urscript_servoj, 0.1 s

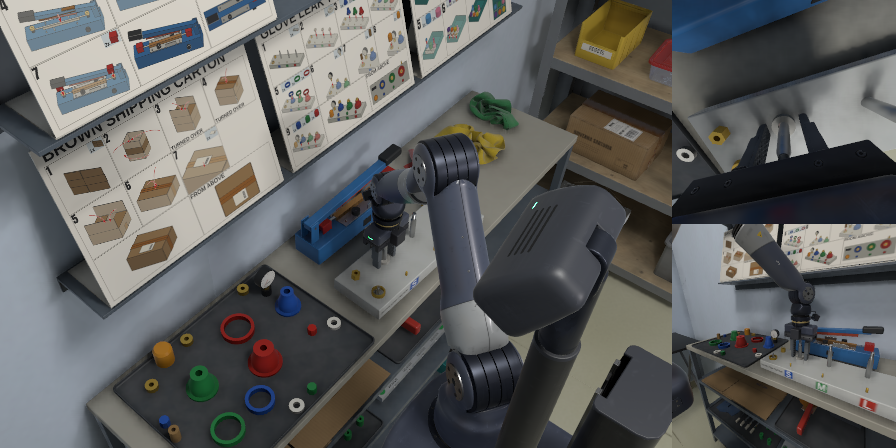R joints 33 47 85 0 48 -30, 460 -256 893, 0 0 -100, -5 -100 0, 44. Torso joints 541. Base. Camera -157 665 2114, 45 -54 -71, -77 -64 0
servoj([0.5707, 0.8242, 1.4857, 0.0023, 0.8346, -0.5245])
rq_move(153)
set_torso([0.541])
set_base([0.000, 0.000, 0.0000])

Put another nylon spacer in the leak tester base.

servoj([0.5708, 0.8151, 1.4904, 0.0023, 0.8393, -0.5157])
set_base([0.000, 0.000, 0.0003])
